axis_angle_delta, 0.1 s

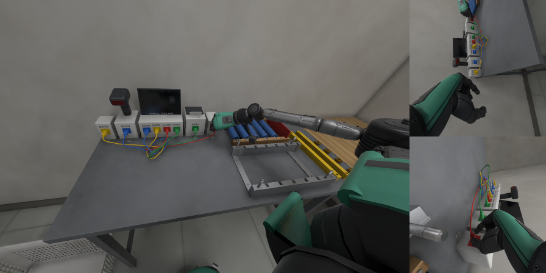R 543 -448 864, 62 -22 -75, 34 94 0, 3, tips 15 36 124, 16 61 126, 7 46 62, -10 43 56, -22 42 51. L 536 232 970, 62 17 -77, -26 97 0, 19, tips 15 -23 124, 15 -71 126, 6 -44 74, -10 -40 66, -21 -39 59. Base. Head -36 31. Camera 150 -53 1261, 59 -50 -63, -58 -81 10

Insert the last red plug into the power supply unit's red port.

right position: -2.3 0.4 3.2; gripper: 1.1; thumb: 0.0 -0.9 0.0; index: -0.1 0.8 -0.1; middle: 0.0 -0.1 0.4; ring: 0.0 -0.2 0.3; little: 0.0 -0.1 0.1
left position: 0.0 0.0 0.0; gripper: 1.9; thumb: 0.0 0.0 0.0; index: 0.0 0.0 0.0; middle: 0.0 0.0 0.0; ring: 0.0 0.0 0.0; little: 0.0 0.0 0.0
base: 0.0 0.0 0.0
